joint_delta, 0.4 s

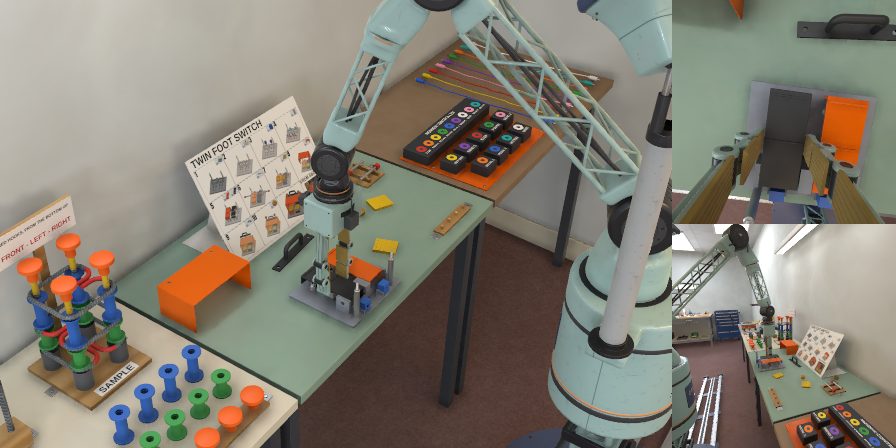R joints -23 40 120 0 20 23, 630 251 64, -1 0 -100, -1 -100 0, 62. Torso joints 154. Base. Camera -326 1623 1443, 46 -66 -59, -82 -57 1

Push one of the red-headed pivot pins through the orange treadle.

R506479497499524482470 B500500500
